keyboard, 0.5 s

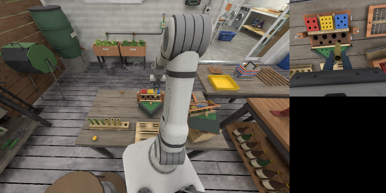R 94 553 553, -1 100 -1, 100 1 -3, 21. Base. Head -17 50. Camera 789, 0 76 65, 100 0 0

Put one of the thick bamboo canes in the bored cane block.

> d25 f38 w22 x6
